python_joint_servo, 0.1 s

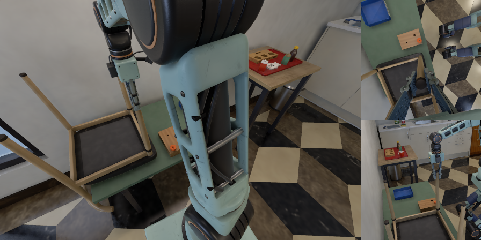R joints -22 13 -14 96 3 73 94, 473 77 420, -1 0 -100, -100 -6 1, 22. Torso joints 217. Base. Camera -7 102 794, 63 -28 -72, -41 -91 0
arm.servo_j([-0.377, 0.219, -0.242, 1.674, 0.058, 1.268, 1.636])
arm.gripper.move(0.022)
torso.move(0.217)
base.move(0.000, 0.000, 0.000)

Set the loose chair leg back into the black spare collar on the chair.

arm.servo_j([-0.428, 0.223, -0.296, 1.672, 0.063, 1.267, 2.122])
arm.gripper.move(0.014)
